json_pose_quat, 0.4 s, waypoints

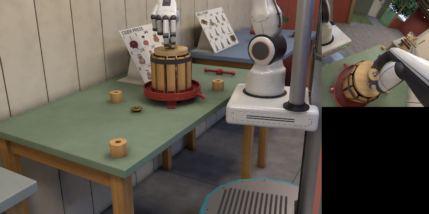R 461 -38 1008, 1 1 -100, -18 98 1, 43, tips 22 33 177, 34 98 178, 9 97 178, -14 61 79, -31 59 72. Base. Camera -25 1487 1302, 31 -89 -34, -95 -32 -3
{"arm": {"position": [0.461, -0.038, 1.008], "rotation": [0.004, -0.090, 0.996, 0.004], "gripper": 0.043, "thumb": [0.022, 0.033, 0.177], "index": [0.034, 0.098, 0.178], "middle": [0.009, 0.097, 0.178], "ring": [-0.014, 0.061, 0.079], "little": [-0.031, 0.059, 0.072]}, "base": [0.000, 0.000, 0.000]}

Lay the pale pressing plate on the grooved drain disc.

{"arm": {"position": [0.461, -0.038, 0.998], "gripper": 0.029, "thumb": [0.023, 0.050, 0.173], "index": [0.033, 0.088, 0.176], "middle": [0.009, 0.088, 0.175], "ring": [-0.015, 0.060, 0.080], "little": [-0.031, 0.059, 0.073]}}
